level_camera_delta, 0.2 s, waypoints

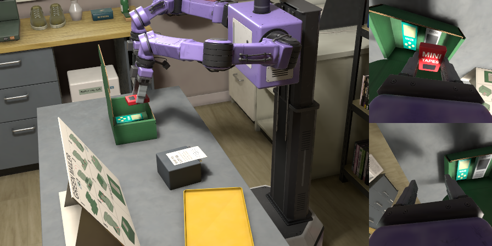R -229 754 1917, -13 99 -4, 25 0 -97, 70. L -210 778 1687, -27 96 -9, 30 0 -95, 55. Base. Camera 923, -2 47 88, 100 5 0

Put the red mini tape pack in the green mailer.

R500500500500500500500 L484499537500508501497 B500500500
